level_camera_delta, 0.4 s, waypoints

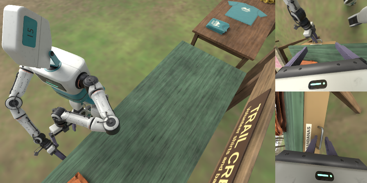R -538 1260 116, 59 65 -48, -51 76 41, 34. L -469 1004 237, -20 95 -24, 60 31 73, 126. Base. Camera 1965, 2 86 51, 100 -2 0

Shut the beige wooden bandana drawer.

R497496503500501499501 L500500500500500500500
